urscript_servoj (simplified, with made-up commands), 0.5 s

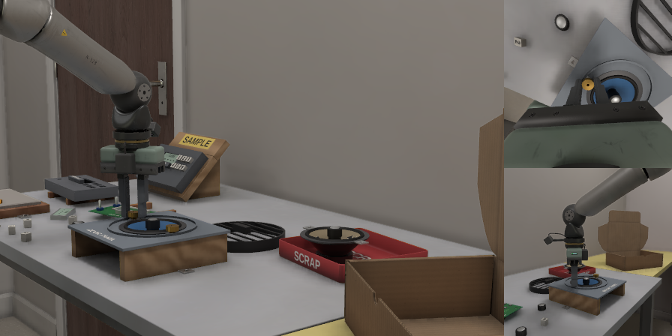R joints -15 6 -2 115 0 59 155, 435 96 76, 0 0 -100, 62 -78 0, 22. Torso joints 361. Camera -320 -1270 408, 60 79 -16, 80 -60 0
servoj([-0.2692, 0.1072, -0.0314, 2.0076, 0.0034, 1.0237, 2.7043])
rq_move(203)
set_torso([0.361])

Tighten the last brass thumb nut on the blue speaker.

servoj([-0.2631, 0.1069, -0.0249, 2.0068, 0.0030, 1.0246, 2.6099])
rq_move(183)
